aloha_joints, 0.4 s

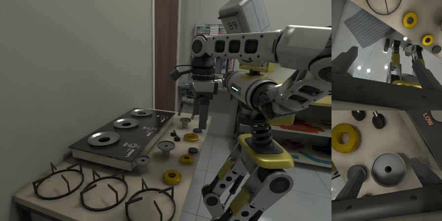R joints 110 116 -121 127 -86 63 -45, 284 -367 90, 28 37 -88, 80 -59 0, 94. L joints -15 122 41 124 -53 90 -131, 308 260 315, 0 0 -100, 0 -100 0, 110. Torso joints 402. Base. Camera 407 796 517, 1 -95 -32, -100 -2 2
[-0.267, 2.123, 0.711, 2.163, -0.917, 1.566, -2.279, 1.00, 1.914, 2.032, -2.120, 2.225, -1.502, 1.107, -0.783, 0.85, 0.402, 0.000, 0.000, 0.000]

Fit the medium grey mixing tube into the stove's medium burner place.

[-0.267, 2.123, 0.711, 2.163, -0.917, 1.566, -2.279, 1.00, 1.893, 2.010, -2.186, 2.199, -1.527, 1.028, -0.803, 0.85, 0.402, 0.000, 0.000, 0.000]
